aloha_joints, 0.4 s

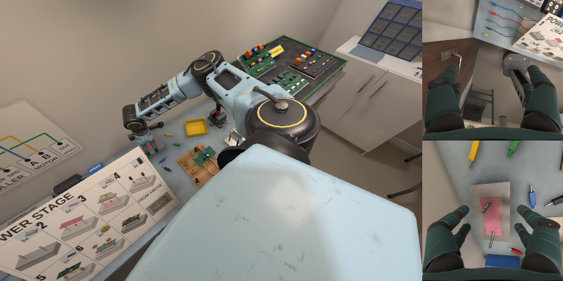R joints 76 43 -108 81 71 -57 -104, 543 -266 872, 19 -8 -98, -86 48 -20, 79, tips 19 -47 131, 19 49 131, -19 49 132, -19 -49 132. L joints 158 70 -137 97 -69 107 -69, 412 411 1268, 0 0 -100, 0 -100 0, 112, tips 19 66 131, 19 -66 131, -19 -66 131, -19 66 131. Torso joints 808. Base. Head -60 56. Camera 90 -60 1496, 28 -49 -83, -86 -50 0
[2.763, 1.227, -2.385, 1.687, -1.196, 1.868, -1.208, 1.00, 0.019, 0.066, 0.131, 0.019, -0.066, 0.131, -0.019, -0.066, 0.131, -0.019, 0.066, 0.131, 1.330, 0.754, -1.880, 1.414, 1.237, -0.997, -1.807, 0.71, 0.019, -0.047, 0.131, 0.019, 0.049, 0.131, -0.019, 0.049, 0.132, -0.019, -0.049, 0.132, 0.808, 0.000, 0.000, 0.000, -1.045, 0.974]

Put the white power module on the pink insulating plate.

[2.762, 1.227, -2.385, 1.687, -1.196, 1.867, -1.208, 1.00, 0.019, 0.066, 0.131, 0.019, -0.066, 0.131, -0.019, -0.066, 0.131, -0.019, 0.066, 0.131, 1.306, 1.096, -1.883, 1.693, 1.189, -0.988, -1.556, 0.43, 0.019, -0.032, 0.131, 0.019, 0.033, 0.131, -0.019, 0.032, 0.131, -0.019, -0.032, 0.132, 0.808, 0.000, 0.000, 0.000, -1.045, 0.974]
